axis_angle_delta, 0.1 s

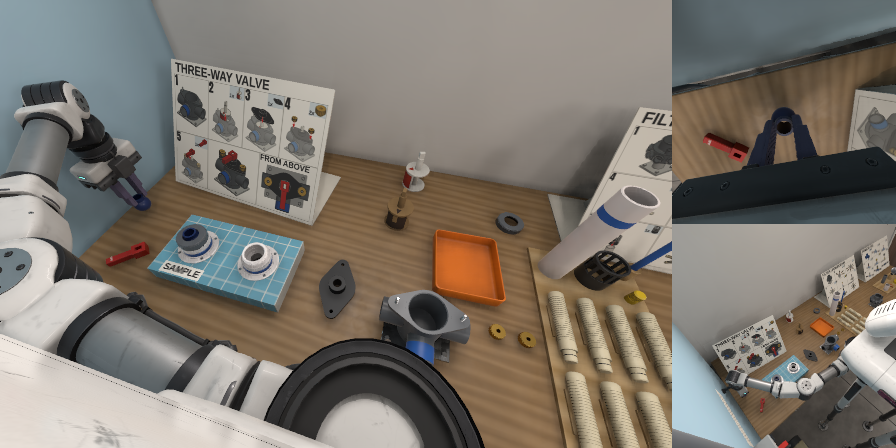R 542 599 883, 2 0 -100, 100 1 2, 23. Base. Camera 243 21 1334, 60 18 -78, 28 -96 0

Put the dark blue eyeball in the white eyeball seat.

position: -0.7 -2.9 3.9; gripper: 1.5
base: 0.0 0.0 0.0
